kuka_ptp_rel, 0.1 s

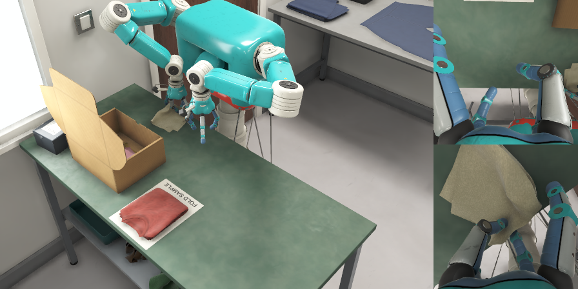R joints 110 25 -114 138 -107 49 131, 218 -92 37, 1 0 -100, -100 -8 -1, 0, tips 0 -4 123, 75 0 121, 0 8 124, -78 0 121. L joints 85 73 -65 128 -76 91 34, 357 242 211, 1 0 -100, 77 -64 1, 45, tips 0 29 123, 96 0 109, 0 -29 123, -94 0 111. Torso joints 416. Base. Camera 1192 1290 1257, -50 -58 -64, -74 67 -3

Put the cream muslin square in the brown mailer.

R: PTP_REL {A1 1.37, A2 1.23, A3 0.76, A4 0.34, A5 2.40, A6 -0.24, A7 -1.75}
L: PTP_REL {A1 0.06, A2 -0.09, A3 -0.01, A4 -0.07, A5 0.02, A6 0.05, A7 0.03}
L: GRIP(45.2)
